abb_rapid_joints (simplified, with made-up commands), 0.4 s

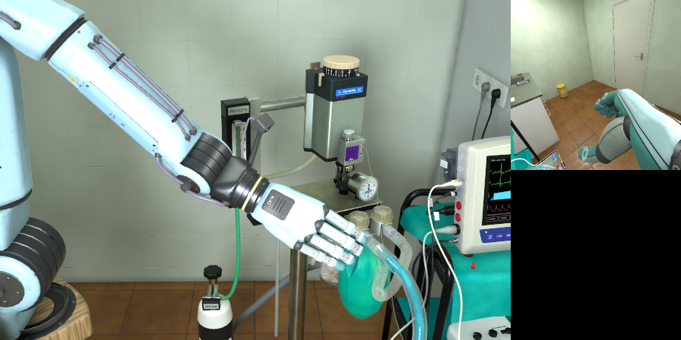R joints 44 -2 1 139 42 -28 22, 539 -443 1344, 68 -30 -67, -22 -95 20, 69, tips 15 5 125, 21 89 126, 4 89 125, -12 90 122, -28 91 108. Torso joints 817. Camera -8 -804 1767, 64 63 -44, 70 -71 0
MoveAbsJ [44.4,-1.8,1.2,139.4,42.4,-27.9,21.6], v10, fine, tool0;
g_MoveTo 69.3;
Set_thumb [15.0,4.8,124.6];
Set_index [21.0,89.4,125.8];
Set_middle [4.1,88.8,125.3];
Set_ring [-12.4,89.9,121.6];
Set_little [-27.8,91.4,108.5];
Set_torso [816.5];

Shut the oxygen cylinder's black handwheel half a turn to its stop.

MoveAbsJ [41.9,-1.9,-0.1,139.8,23.0,-5.9,23.9], v300, fine, tool0;
g_MoveTo 69.4;
Set_thumb [15.2,4.5,124.6];
Set_index [21.0,89.6,125.8];
Set_middle [4.1,89.0,125.3];
Set_ring [-12.4,89.7,121.7];
Set_little [-28.1,92.1,108.1];
